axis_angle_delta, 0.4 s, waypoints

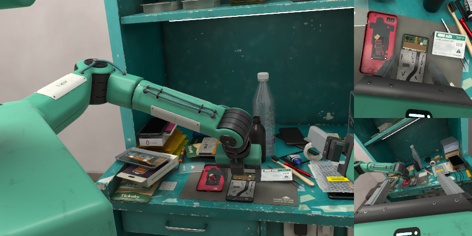R 515 -76 308, 52 85 -13, 81 -53 -24, 110. L 652 345 34, 35 34 -87, 69 -72 0, 77. Camera 96 -348 516, 45 83 -32, 86 -50 -9

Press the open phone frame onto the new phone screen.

right position: 0.0 0.0 0.0; rotation: 0.38 -0.92 0.13 0.1
left position: 0.1 0.1 -1.7; rotation: -0.84 -0.53 -0.10 0.3
